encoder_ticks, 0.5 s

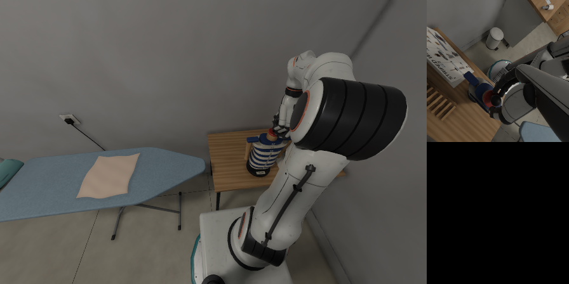R joints 28 10 96 -35 100 112, 504 -251 414, 43 11 -89, -88 -14 -45, 40, tips 21 36 177, 34 97 178, 8 97 178, -14 57 94, -30 56 84. Torso joints 578. Base. Camera 18 146 921, 64 -8 -76, -13 -99 0
2368,2166,3145,1645,3181,3324,40,21,36,177,34,97,178,8,97,178,-14,57,94,-30,56,84,578,0,0,2048

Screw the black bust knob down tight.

2374,2152,3163,1630,3025,2691,40,21,36,177,34,97,178,8,97,178,-14,57,93,-30,56,84,578,0,0,2048
